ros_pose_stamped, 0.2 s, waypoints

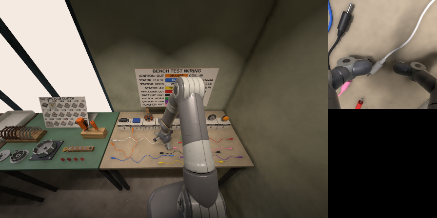R 530 10 17, 3 1 -100, 96 26 4, 31, tips 0 -28 158, 30 125 157, 0 26 160, -30 125 157. Base. Camera 21 138 906, 71 -17 -68, -23 -97 0
pose: {position: {x: 0.5304, y: 0.0099, z: 0.0169}, orientation: {x: 0.608, y: 0.794, z: 0.015, w: 0.011}}
gripper: {position: 0.0313}
thumb: {thumb_x: 0.0000, thumb_y: -0.0284, thumb_z: 0.1580}
index: {index_x: 0.0303, index_y: 0.1248, index_z: 0.1569}
middle: {middle_x: 0.0000, middle_y: 0.0262, middle_z: 0.1597}
ring: {ring_x: -0.0303, ring_y: 0.1246, ring_z: 0.1572}
base: {forward: 0.0000, left: 0.0000, turn_left: 0.000}

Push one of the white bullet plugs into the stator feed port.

pose: {position: {x: 0.5313, y: 0.0105, z: 0.0064}, orientation: {x: 0.626, y: 0.780, z: 0.015, w: 0.011}}
gripper: {position: 0.0245}
thumb: {thumb_x: 0.0000, thumb_y: -0.0256, thumb_z: 0.1580}
index: {index_x: 0.0303, index_y: 0.1248, index_z: 0.1570}
middle: {middle_x: 0.0000, middle_y: 0.0223, middle_z: 0.1597}
ring: {ring_x: -0.0303, ring_y: 0.1248, ring_z: 0.1571}
